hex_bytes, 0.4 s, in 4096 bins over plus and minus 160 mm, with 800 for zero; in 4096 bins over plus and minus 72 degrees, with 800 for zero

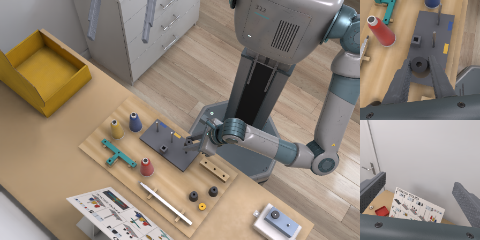R -137 682 589, -11 29 -95, -98 13 15, 128. L 61 1250 550, -54 82 18, 32 0 95, 33. Camera 1403, 2 89 46, 100 -2 0

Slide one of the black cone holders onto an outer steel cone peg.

8007FC8018008008000007FA84F878800800800D31
